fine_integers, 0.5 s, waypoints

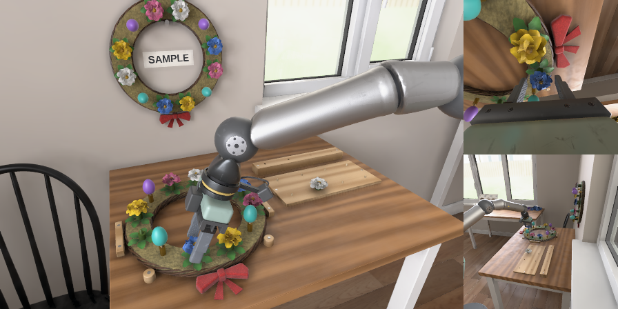R 739 316 58, 27 26 -93, -64 77 3, 58. Base. Camera 483 645 454, 42 -79 -45, -88 -47 0
73883,31550,5793,-9336,26191,2269,5755,0,0,0

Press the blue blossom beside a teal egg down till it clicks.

74140,31811,8602,-9335,26193,2272,5755,-15,-13,0
